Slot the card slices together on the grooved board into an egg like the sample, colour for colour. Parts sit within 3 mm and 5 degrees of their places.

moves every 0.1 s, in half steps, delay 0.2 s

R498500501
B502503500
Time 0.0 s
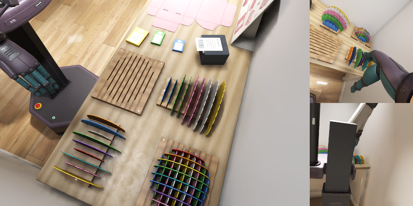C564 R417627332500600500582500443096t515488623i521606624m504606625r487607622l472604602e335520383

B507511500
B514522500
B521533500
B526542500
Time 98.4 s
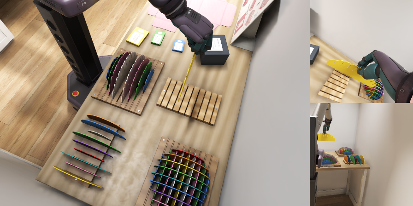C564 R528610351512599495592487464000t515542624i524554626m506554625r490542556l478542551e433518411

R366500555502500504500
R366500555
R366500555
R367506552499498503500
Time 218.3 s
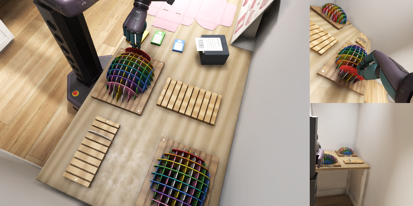C564 R487656393494599484463483408000t515541624i524552625m507552625r490540566l479539560e469527433

R497516499t501507498i499497499m500496498r500500497l501500497e517514507
R497528499t501502499i500499500m500499499r500500497
R497536499r500500497l500500498
R497540499500500500500r500501498l500501498
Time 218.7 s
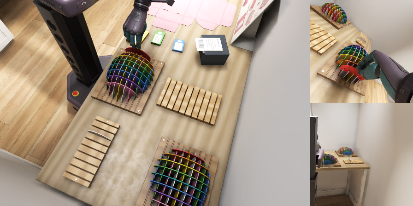C564 R487658393493599484463483409000t515543624i524551625m506550624r490540562l479539556e471528434

R497538499m500499500
R496530500
hold
R496510500
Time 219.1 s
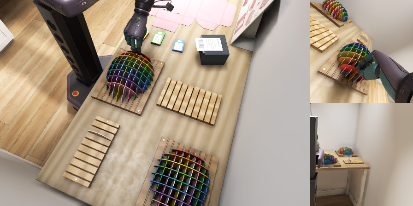C564 R487663393493598484463483409000t515542624i524551625m506550624r490541560l479540554e476533433

hold
Rl500500501
hold
R497500499
R497470499t500501500i500501500m500502501r500500501l500500501
R495436496t500497500i500505500m500506501r500499503l500500502
R488408477t500494501i500508501m500508501r500498503l500500503
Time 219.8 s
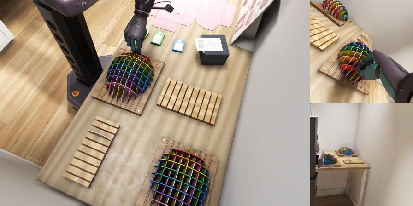C564 R487664393493598484463483409000t515541624i524551625m506550624r490541561l479540555e476532433

R477400453t500494501r500499503l500500502
R464424417i500504500l500500502
R453452389t500498500r500500502
R445478370r500501502l500499502
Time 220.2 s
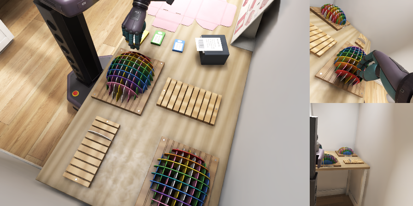C564 R485650389493599484464483408007t515536625i524558626m506558625r491539564l478540558e461522432

R441490363
R439496363
R438498361e499512453
R438498361
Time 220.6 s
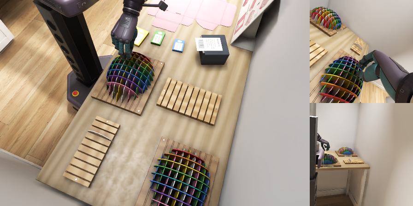C564 R477646368493599485463483408009t515535624i524559625m506558626r491540566l478539560e457521425

R438498361497500499500
R439498363
R439500363
R440508362
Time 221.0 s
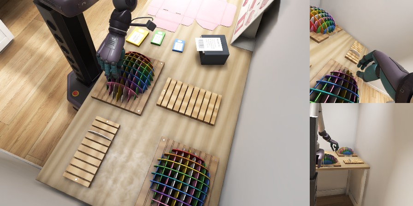C564 R467646345493599484463483408009t515535624i524559625m506559626r491540566l478539560e457524416

R441518363
R443542371
R450564384
R461590407
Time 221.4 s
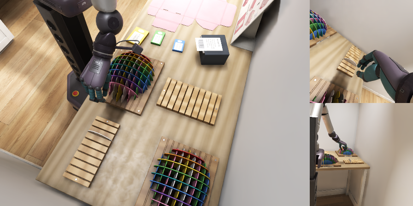C564 R458648322493599484463483409009t515535624i524559625m506559626r491540566l478539560e457530404

R472606431
R482604459
R491590480
R497568495
